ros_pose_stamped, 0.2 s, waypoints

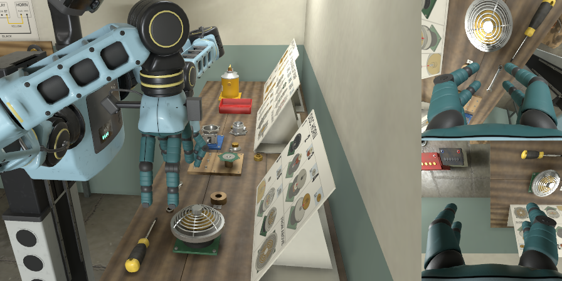R 360 -364 351, 0 0 -100, 0 100 0, 112, tips 19 -66 131, 19 66 131, -19 66 131, -19 -66 131. L 306 -7 189, 0 1 -100, -93 -38 0, 40, tips 18 28 131, 19 -28 130, -19 -28 131, -19 28 131. Base. Camera 495 -879 644, -12 90 -41, 99 12 -3
right_pose: {position: {x: 0.3597, y: -0.3644, z: 0.3509}, orientation: {x: 0.000, y: -1.000, z: -0.001, w: 0.001}}
right_gripper: {position: 0.1117}
right_thumb: {thumb_x: 0.0186, thumb_y: -0.0659, thumb_z: 0.1311}
right_index: {index_x: 0.0186, index_y: 0.0658, index_z: 0.1312}
right_middle: {middle_x: -0.0186, middle_y: 0.0658, middle_z: 0.1312}
right_ring: {ring_x: -0.0186, ring_y: -0.0658, ring_z: 0.1312}
left_pose: {position: {x: 0.3058, y: -0.0066, z: 0.1895}, orientation: {x: -0.830, y: 0.558, z: 0.002, w: 0.003}}
left_gripper: {position: 0.0401}
left_thumb: {thumb_x: 0.0184, thumb_y: 0.0283, thumb_z: 0.1308}
left_index: {index_x: 0.0186, index_y: -0.0280, index_z: 0.1305}
left_middle: {middle_x: -0.0186, middle_y: -0.0282, middle_z: 0.1309}
left_ring: {ring_x: -0.0186, ring_y: 0.0281, ring_z: 0.1315}
base: {forward: 0.0000, left: 0.0000, turn_left: 0.000}

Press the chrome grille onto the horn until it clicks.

finished: true
